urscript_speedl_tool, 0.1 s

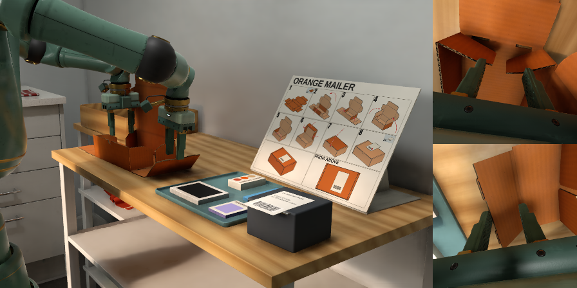R -111 308 1275, -5 100 7, -62 -9 78, 41. L -303 296 1528, 0 100 0, 80 0 60, 54. Base. Camera 375, 0 22 98, 100 0 0

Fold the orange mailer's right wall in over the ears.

speedl(in_tool([-0.002, 0.051, -0.028, 0.00, 0.00, 0.00]), a=5) # right
rq_move(162) # right
speedl(in_tool([0.000, 0.000, 0.000, 0.00, 0.00, 0.00]), a=5) # left
rq_move(129) # left
set_base([0.000, 0.000, 0.00])
